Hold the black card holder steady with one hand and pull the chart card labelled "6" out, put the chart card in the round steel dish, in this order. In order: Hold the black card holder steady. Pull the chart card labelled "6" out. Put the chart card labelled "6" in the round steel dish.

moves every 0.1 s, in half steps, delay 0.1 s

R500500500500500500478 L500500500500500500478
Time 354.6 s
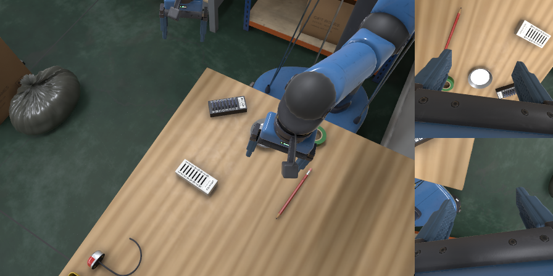C565 R475681416489599489401489504094e540638475 L528670317488599494407491535094e587640376

R505492491500488498500 L495506517507486503500
R512482474497468494500 L485518543516466509500
R519472458496448490500 L473532570523446516500
R525464447494434487500 L465540589532428521500
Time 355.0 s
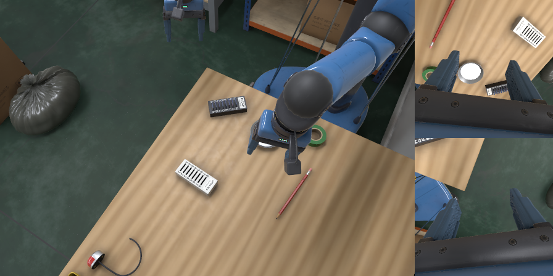C565 R478678410496599486402493481072e538636472 L525674326482598501402482510072e589641380

R527458443493426485500 L460544598537418524500
R527456443493422485500 L458544599537416526500
R529456444493422483500 L460544596537418526500
R529456444493424483500 L460544596537418524500
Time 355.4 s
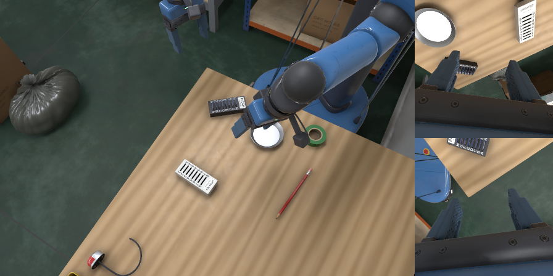C565 R484669397517597485429501429072e530627462 L516684348460591509422471444072e600646392

R527456445493424485500 L460544596537416524500
R527456447493424485500 L459544594539416526500
R526460451494430487500 L464538585535422524500
R521464456494436489500 L470534574530432523500
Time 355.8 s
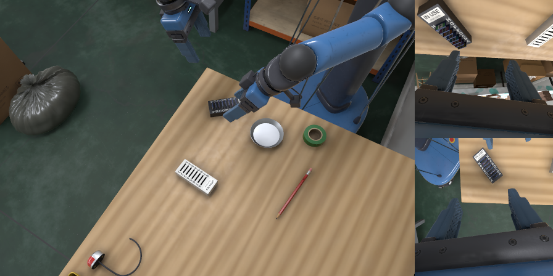C565 R490659386534594495479503402072e523612448 L507694368441580501476484404072e613647403

R518468462496446489500 L474530563526442520500
R513474471496458490500 L479524552521452515500
R509484482497470494500 L486516537514468512500
R503492491 L493506517507486507500
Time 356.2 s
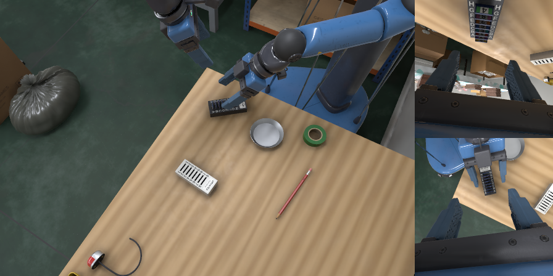C565 R493654379540591506514500401072e519597438 L502699380433573490514499401072e619647404

hold
hold
hold
hold
R502504500
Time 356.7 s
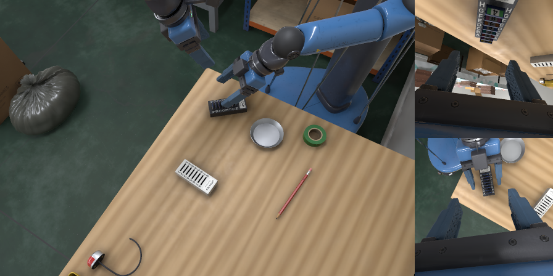C565 R493653379540591506515500401072e519597438 L502700380432573490515500401072e619647404

R502508500e500512502 Le500508500
R500512500e500516502
R500514500e500518500 Le502518500
R500518500e500520500 Le500518500
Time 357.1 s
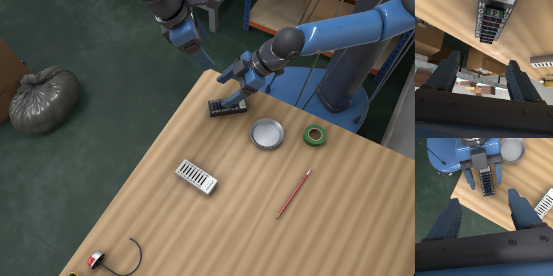C565 R493656379540591506514500401072e519599438 L502700380432573490515500401072e619650404

R500522502e500524502 L500498500e500522500
R500526502e500528500 Le500526500
R500528500e500530500 Le500530500
R500532500e500532500 Le500532500
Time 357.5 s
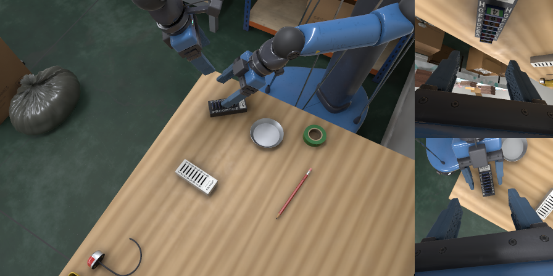C565 R493661379540591506514500401072e519605438 L502700380432573490515500401072e620655404

R500534500e500536500 Le498536500
R500538500e500538500 Le498538500
R500538500e500540500 Le496540499
R500538500e500540500 Le494540499
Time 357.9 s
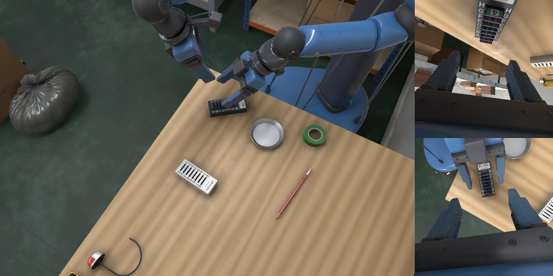C565 R493670379540591506514500401072e519614438 L502700380432573490515500401072e619664404

R500542500e500542500 Le494540499
R500544500e500542500 Le492542499
R500542500e500542500 Le491542497
R500542500e500542500 Le489542498
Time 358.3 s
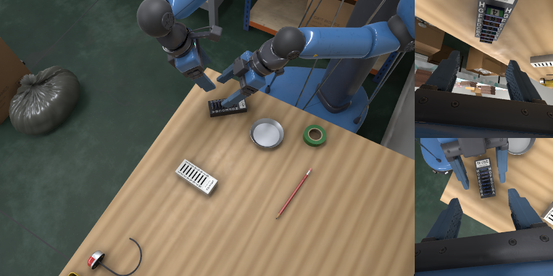C565 R493679379540591506514500401072e519623438 L502700380432573490515500401072e618673404

R500542500e500542500 Le487542498
R500542500e500542500 Le487542496
R500540500e500542500 Le485542496
R502540500e500544500 Le483542497
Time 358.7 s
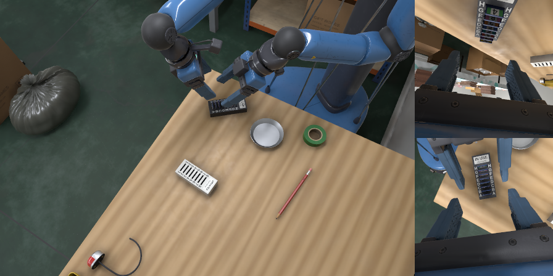C565 R493689379540591506514500401072e519632438 L502700380432573490515500401072e615683403

R502538500e500544502 Le483542497
R500536500e500542502 Le481540495
R500534500e500538500 Le481538495
R500530500e500534500 L500500500e483532497
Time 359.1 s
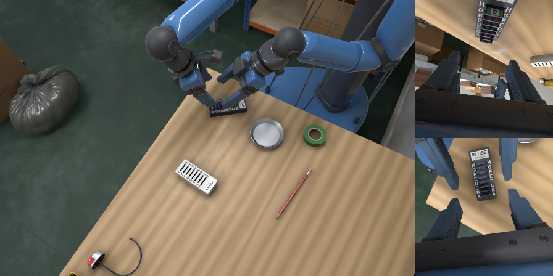C565 R493697379540591506514500401072e519642438 L502700380432573490515500401072e612692402

R500526500e500528500 Le485526496
R500524502e500524500 Le487522496
R500522502e500522500 Le487520498
R500518500e500518500 L500502500e489516498
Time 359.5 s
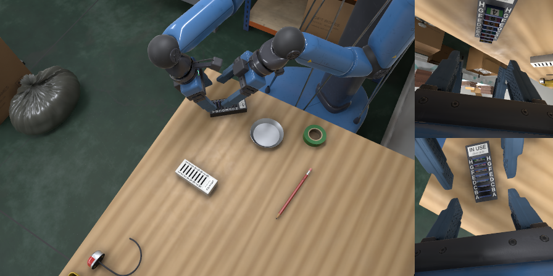C565 R493703379540591506514500401072e519647438 L502699380432573490515500401072e609698401

R500514500e500514500 Le491512497
R500508500e500508500
R500504500
hold
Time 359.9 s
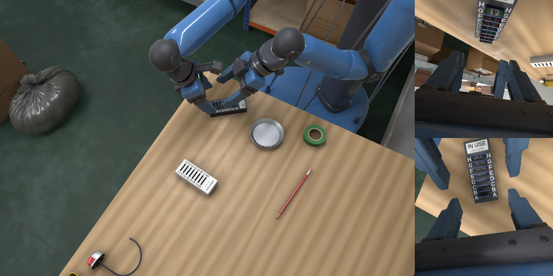C565 R493706379540591506514500401072e519649438 L502700380432573490515500401072e607700401

hold
hold
R508516501498498500492 L500508500500500500460
R514534500 L502516500
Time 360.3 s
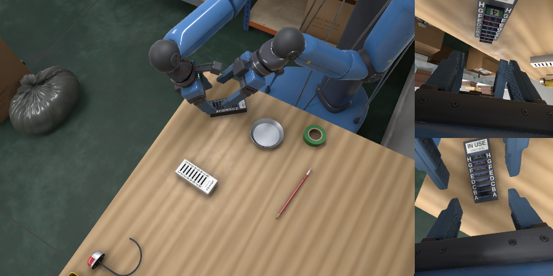C565 R494707379540591506515500401072e520650438 L502700380432573490515500401072e608699401

R514548502 L502524500
R510550500 L502528500
R508540501 L502524500
R504524501 L500514500
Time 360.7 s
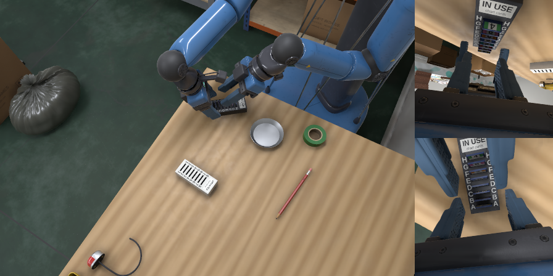C565 R497717379540591506515500401064e521652438 L502706380432573490515500401032e611700402

R502512502 L500506500
hold
hold
R500498500500500500460 L500500500
R500500500500500500460
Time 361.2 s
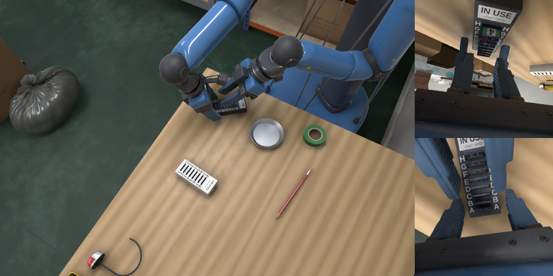C565 R497719379540591506515499401064e521652438 L502707380432573490515500401032e612700402

R500500500500500500460
hold
R500498500500500500460
R500498500500500500490
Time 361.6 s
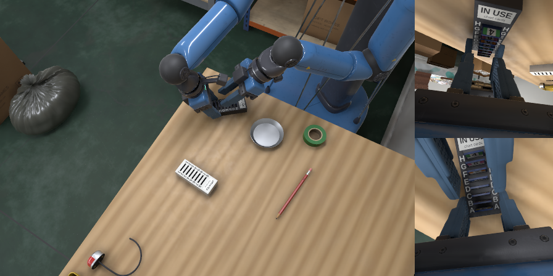C565 R497719379540591506515499401046e521652438 L502707380432573490515500401032e611700402

R500498500500500500490
R500498500500500500490
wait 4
L500508500
L500516500
L502516500
